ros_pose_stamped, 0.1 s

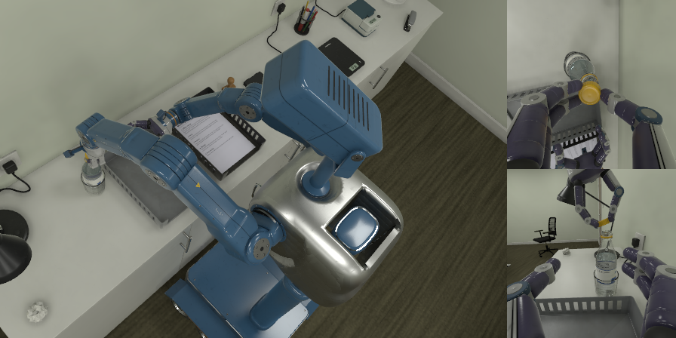R 620 169 209, 0 100 0, 100 0 0, 84, tips 0 -51 146, 12 50 147, -12 50 147. L 651 315 256, 28 -5 -96, 94 -17 29, 21, tips 0 19 145, 12 -19 146, -12 -20 146. Camera -5 667 1501, 19 -49 -85, -71 -67 23
right_pose: {position: {x: 0.6201, y: 0.1686, z: 0.2090}, orientation: {x: -0.498, y: -0.502, z: -0.500, w: 0.500}}
right_gripper: {position: 0.0836}
right_thumb: {thumb_x: 0.0000, thumb_y: -0.0511, thumb_z: 0.1457}
right_index: {index_x: 0.0115, index_y: 0.0496, index_z: 0.1467}
right_middle: {middle_x: -0.0115, middle_y: 0.0496, middle_z: 0.1467}
left_pose: {position: {x: 0.6512, y: 0.3150, z: 0.2563}, orientation: {x: 0.760, y: 0.634, z: 0.094, w: 0.110}}
left_gripper: {position: 0.0213}
left_thumb: {thumb_x: 0.0000, thumb_y: 0.0190, thumb_z: 0.1449}
left_index: {index_x: 0.0115, index_y: -0.0194, index_z: 0.1463}
left_middle: {middle_x: -0.0115, middle_y: -0.0196, middle_z: 0.1464}

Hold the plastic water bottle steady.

right_pose: {position: {x: 0.6204, y: 0.1684, z: 0.2089}, orientation: {x: -0.498, y: -0.502, z: -0.500, w: 0.500}}
right_gripper: {position: 0.0841}
right_thumb: {thumb_x: 0.0000, thumb_y: -0.0514, thumb_z: 0.1457}
right_index: {index_x: 0.0115, index_y: 0.0499, index_z: 0.1467}
right_middle: {middle_x: -0.0115, middle_y: 0.0499, middle_z: 0.1467}
left_pose: {position: {x: 0.6515, y: 0.3149, z: 0.2537}, orientation: {x: 0.760, y: 0.634, z: 0.094, w: 0.110}}
left_gripper: {position: 0.0068}
left_thumb: {thumb_x: 0.0000, thumb_y: -0.0052, thumb_z: 0.1336}
left_index: {index_x: 0.0115, index_y: -0.0007, index_z: 0.1387}
left_middle: {middle_x: -0.0115, middle_y: 0.0003, middle_z: 0.1386}
